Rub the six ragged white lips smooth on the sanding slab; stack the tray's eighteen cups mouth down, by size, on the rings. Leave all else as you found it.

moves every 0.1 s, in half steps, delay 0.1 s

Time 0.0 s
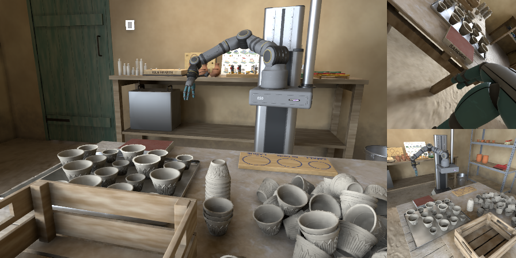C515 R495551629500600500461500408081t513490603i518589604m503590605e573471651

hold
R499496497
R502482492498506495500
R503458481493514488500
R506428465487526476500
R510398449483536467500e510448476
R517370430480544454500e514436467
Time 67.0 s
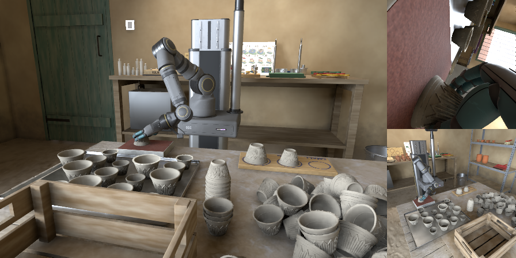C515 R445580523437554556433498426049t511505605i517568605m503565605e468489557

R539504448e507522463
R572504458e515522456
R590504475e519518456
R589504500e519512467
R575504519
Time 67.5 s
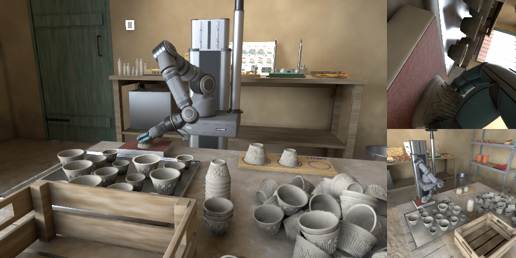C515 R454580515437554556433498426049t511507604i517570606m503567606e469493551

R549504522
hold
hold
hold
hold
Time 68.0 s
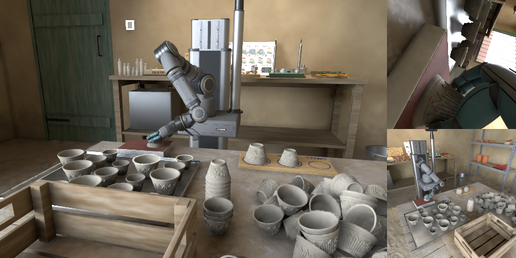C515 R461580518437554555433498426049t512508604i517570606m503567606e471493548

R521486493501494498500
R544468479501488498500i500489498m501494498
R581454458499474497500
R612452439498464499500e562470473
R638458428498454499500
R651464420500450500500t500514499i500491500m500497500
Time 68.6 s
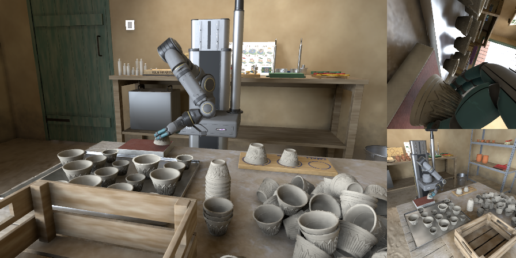C515 R472575512431555548442498419048t514507605i517569605m503566605e477490546

R657470421500448500500
R659474422500448500500e587498458
R662478428500446500500
R664478434498446499500
R665478441498444499500t499514499m501496499
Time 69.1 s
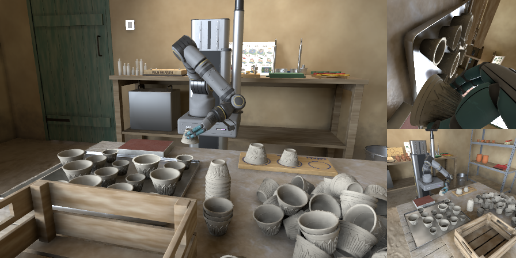C515 R502569496419554521474498403049t514507605i517569605m503566606e493488538

R669480447498444499500e575516475
R671480457500444500500e574520476
R672482464500444500500e572522480
R673482474498444499500e574520485
R673484480498444499500e574520490
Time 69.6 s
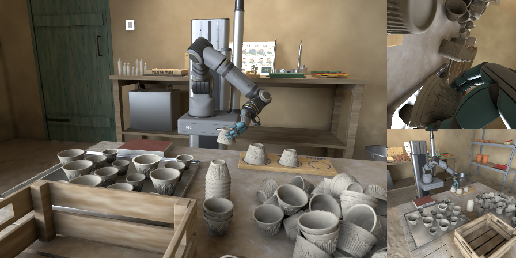C515 R536564485417554489512498401049t513507605i517569605m504567605e509491532

R674488486498444499500e575522492
R673492489500444500500e573526496
R669502492500446500500e572534495
R657512493501450498500
R623528494501460498500
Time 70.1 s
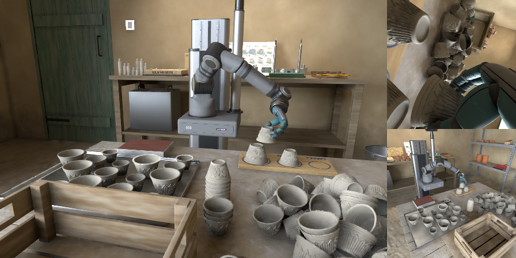C515 R572562481427554459548498412049t513507605i517569605m504567605e524496531

R587540496500470500500
R546536496498482499500
hold
R505508498
hold
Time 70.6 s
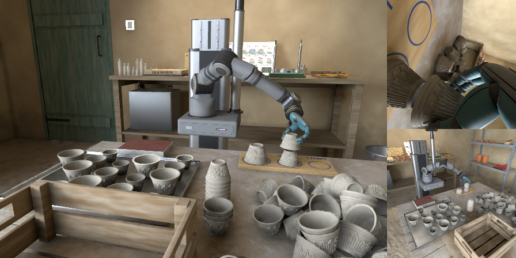C515 R590568479436554445564497423049t513507605i517569605m504567605e533503530

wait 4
R498498499
hold
hold
R497518501503500499500
R497538501504500497500
R497554501
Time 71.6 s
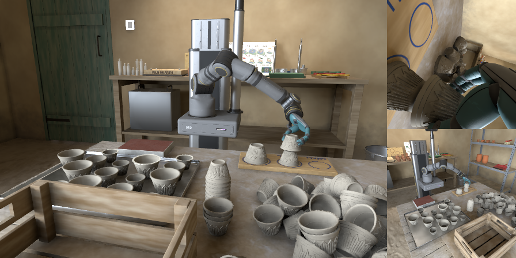C515 R590570479437554445565497424049t513507605i517569605m504567605e533503530

R499554502
R499546502
R499534502t499514499i501490499m500496499
R498520499
hold
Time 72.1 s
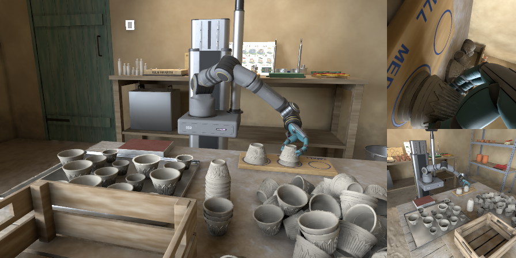C515 R590580480437555445565497424048t512507604i518569605m504567605e535508529

R498502499501500498500
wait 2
Rt501510499i499493499
R499498502t500503500i500498500m500499500
Rt500499500i500501500m500501500
R499490502t500499500i500501500m500502500
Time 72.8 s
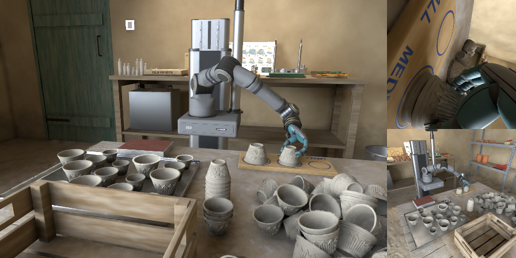C515 R590580480438556445565497424050t511506604i518570605m504567605e535509529

R498468504501504498500t500499500i500502500m500502500e489490499
R493438505505510494500t500498500i500502500m500503500
R467406504512524481500t500495500i500506500m500508500
R437384500520540468500t501490500i500511500m500513500
R402384494525556454500t501487499i500513500m500516500
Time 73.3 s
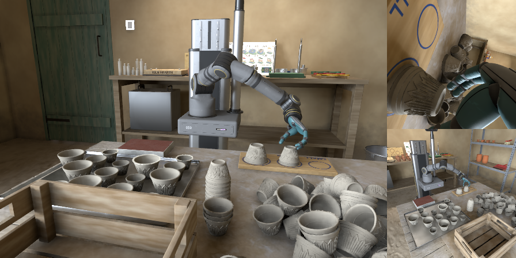C515 R588571480437561452559497419060t511502604i518575605m504573606e532505529

R381396488525566445500t501492500e382436513
R366412483521570439500i500504500e370448519
R358426481516572436500e364460527
R353440481510574434500t501500500e361466538
R349450481504574433500e363474548
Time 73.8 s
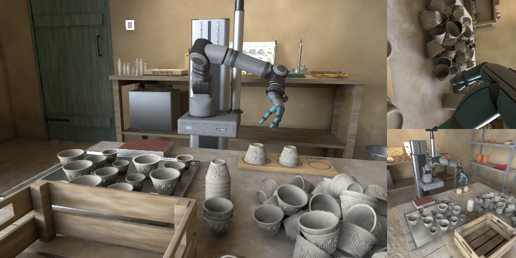C515 R564553479454588489516496401081t512492604i518585606m504587606e509492532

R346462482497574434500e363484560
R345472484491574433500e368492569
R344486486483574436500e373502578
R346496487478574436500e381512584
R345508488471574441500e390520588
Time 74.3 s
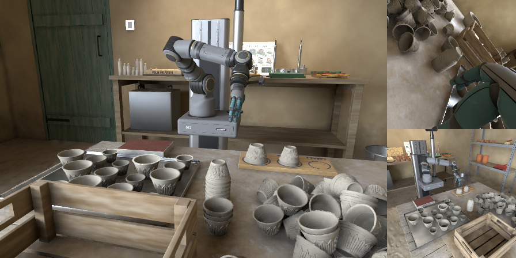C515 R535547476497600497464496407081t513492604i518585606m504587606e481489544

R347520489466574443500
R350532493459574448500
R352544492452572452500e426538582
R356554494448572456500e437548569
R358562495445570462500e442562554
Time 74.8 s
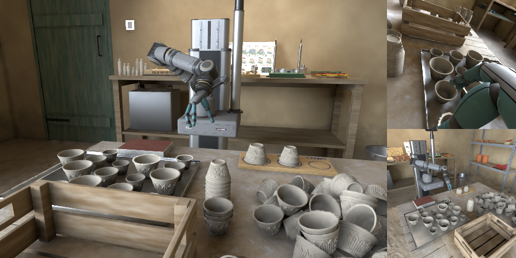C515 R506552472525590465422498438081t513492604i518585606m504587606e462493561

R362568494442570469500e448574537
R367574494439570474500
R370576492436570482500
R377574491437566487500e477600484
R394566493445558495500e485598477
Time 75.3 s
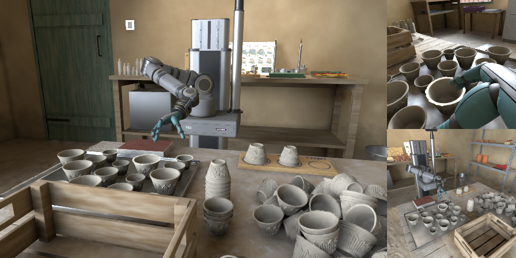C515 R478565469514562423402500482081t513492604i518585606m504587606e451508568

R418556495456546498500
R448538497470530501500
hold
hold
hold
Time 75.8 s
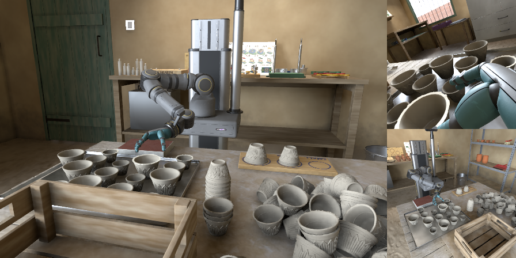C515 R464573468493541409400500508081t513492604i518585606m504587606e450523565

hold
R499524484
R497548470
R496564454
R495562446
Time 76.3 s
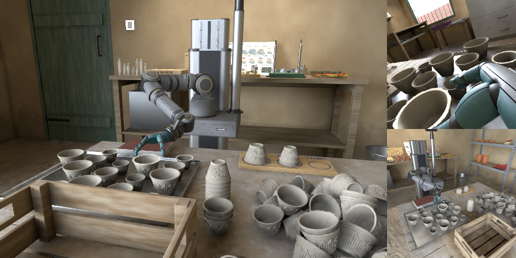C515 R464578465493541409400500508081t513492604i518585606m504587606e450525563

R495548446
R496534454
R498520468
hold
Ri499502499
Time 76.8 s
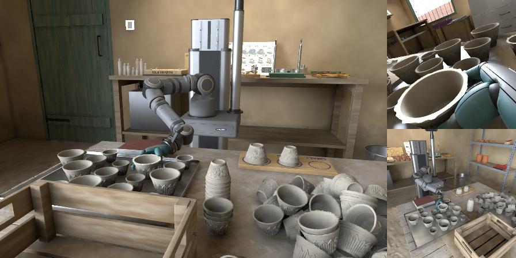C515 R463586456493541409400500508081t513492604i518585606m504587606e454531554

hold
R500500500i500502499
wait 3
R500500500
hold
hold
Rt500507501i500500499m500496500
R500500500
Rt500506500i500500499m500496500
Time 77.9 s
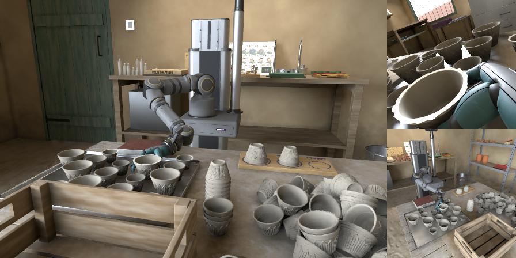C515 R463586456493541409400500508079t513493604i518582606m504586606e455532554

Rt500499500i500506498m500496500
Rm500496500
Rm500496499
Rm500495500
Rm500495500
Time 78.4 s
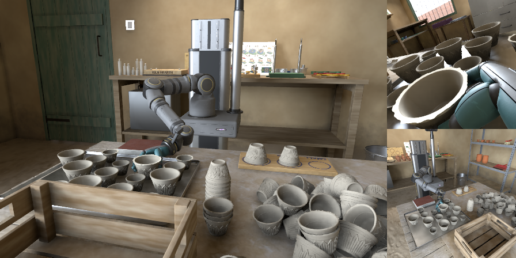C515 R463586456493541409400500508074t513495604i517583606m504579605e455532554

Rm500495500
Rm500495500
Rm499495500
Rm499495500
Rm500495500
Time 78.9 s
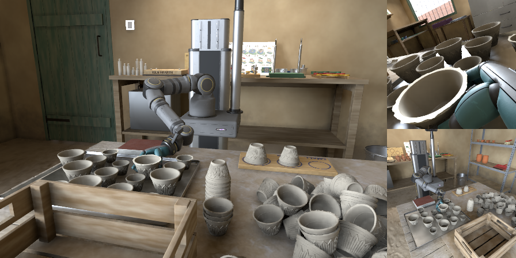C515 R463586456493541409400500508070t513495605i517584606m503572605e455532554

Rm500495500
Rt500504501i500501500m500499500
Rt500510502i500498501m500499500
Rt500516502i500494501m500497499
R500500500m500495499
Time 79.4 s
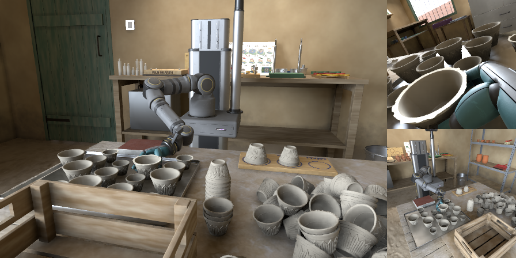C515 R463586456493541409400500508066t513498605i517583606m503571606e455532554

R500490504507500499500i500496501m500492499e497496505
R501470512521498497500m500491499
R502458523544496497500i500497501
R506458534569494496500i500496501
R509468545589492495500e506414505
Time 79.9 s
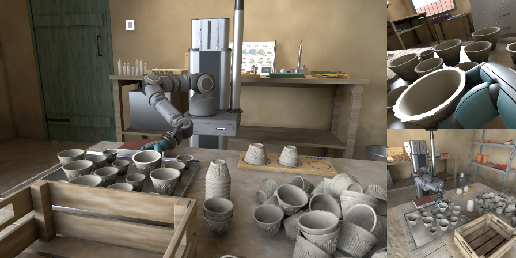C515 R463583458494553415400500507063t512500605i517580607m503570606e454528555

R513476551601490494500e513426495
R515482552607488495500e524442478
R517486551606488497500e532458462
R517492546602488497500
R515498541592490499500
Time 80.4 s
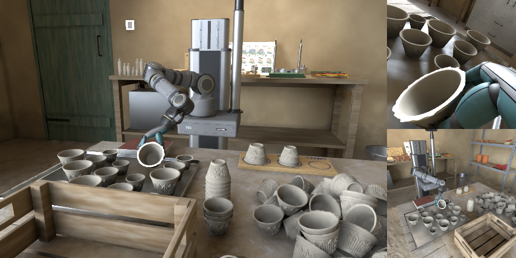C515 R466580469499595468400499500063t512500605i517580607m503570606e456514554

R513508533576492500500
R508518524554494500500
R505520516533496501500
hold
R501506503
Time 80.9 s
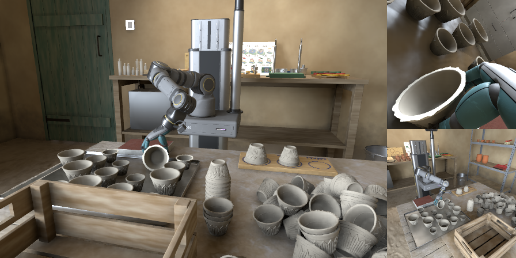C515 R468583477500599511400501495063t513500605i517580607m503570606e463513545

hold
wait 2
Rt500505500i500498500m500497499
Rt501500500i500499500m500499500
Rt500499500i500501500m500501500
R500500500496500500500i500503499m500503500
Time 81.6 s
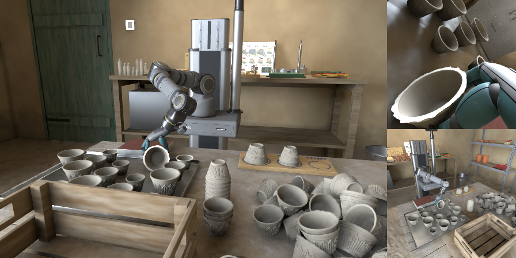C515 R468583477500599512400500495064t513498605i517579607m503570605e464514544

R499500502478500500500t500500501m500504500
R499500506456500498500t500499500m500504500e461494552
R497502510430500497500t500498500m500503500
R499504511409500495500m500502500
R501508512395500495500e443510601
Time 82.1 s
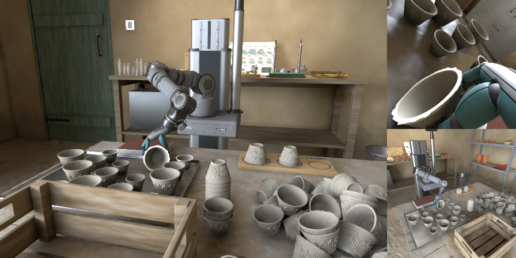C515 R468584477500600493400499495070t513494605i517579607m503574606e459513550

R505510513394500494500e449532595
R507512512403500492500t500501500
R509510509419498493500
R507506504446498496500i500504499m500502500
Rm500505500
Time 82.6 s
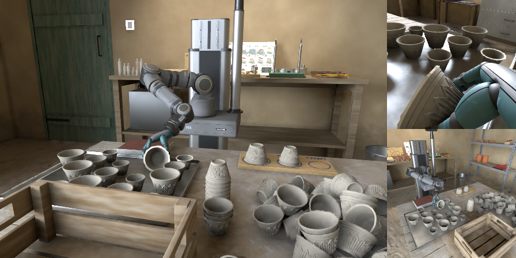C515 R468585477503574433400500496070t513494605i517579607m503575606e449518567

R501500498489500499500i500505499m500506500
hold
Rt500499500m501507500
Ri500503499
R500498500t500505500i501499499m501496499
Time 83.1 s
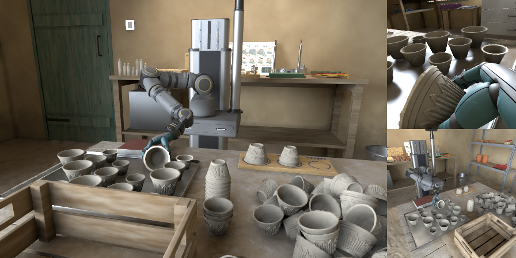C515 R468585477504565424400500495076t513494604i517583606m503582606e449521569

Rt500505500i501499499m500496499
Rt500504500i500500499m500496500
Rt500504500i500502499m500495501
Rt500499500i500503498m500495500
Rt500499500i500507498m500495500
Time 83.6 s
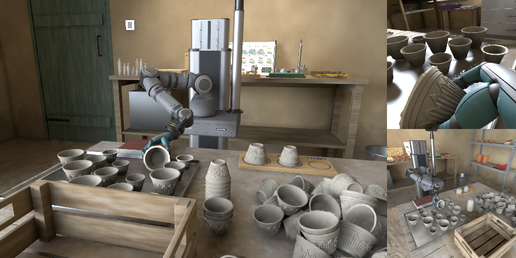C515 R469585477504565424400500495069t513498605i517580607m504579605e449521569

Rm500495500
Rm500495500
Rm500495500
Rt500503501i500502500m500499500
Rt500509501i500498501m500499500
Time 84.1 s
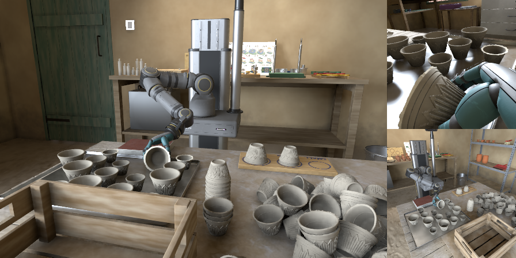C515 R468585477504565424400500495069t512497604i517584606m504573605e449520569

Rt501515501i500494501m500498499
R498488504506498501500t500514501i500493502m500496499
R496464512517494502500m500493499
R492442525538488505500m500492499e509422531
R487430540560478510500e518394545
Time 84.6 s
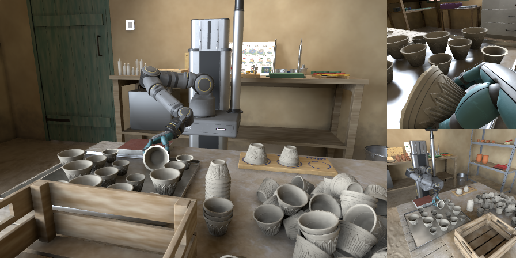C515 R468583477504567426400500494063t513502605i517580607m503575605e449518570

R488430552578470514500e531384542
R489436559588464517500e539390530
R492446561592462521500e542408510
R492458561594460526500e542426492
R492470561593460533500e540444473
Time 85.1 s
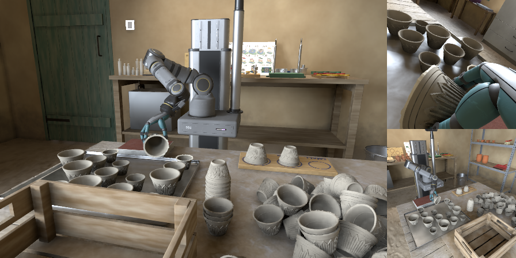C515 R466572488506594468403498475063t512502605i517580607m503574605e454498576

R491482563591460538500e541456458
R493494564588462543500e540468446
R495508564585462549500e538478436
R495520564583462554500e535492428
R495530564579462557500
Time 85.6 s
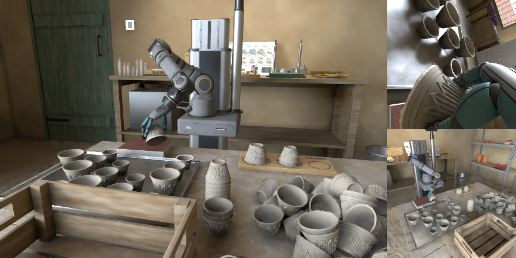C515 R464569503480594527415497448063t513502605i517580607m503574605e462489569

R495536560569464554500
R497542552557470548500
R497544538540476536500
R498542526526486524500
R499532515513492513500
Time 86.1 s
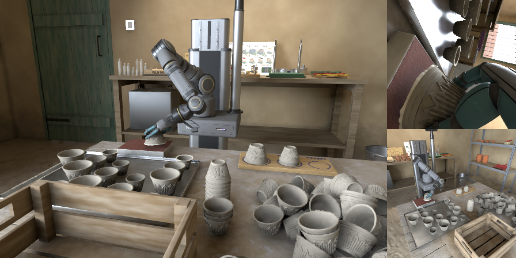C515 R461575516442561554430498428063t513502605i517580607m503574605e468492554

Rt498510500
R499508502
hold
hold
hold
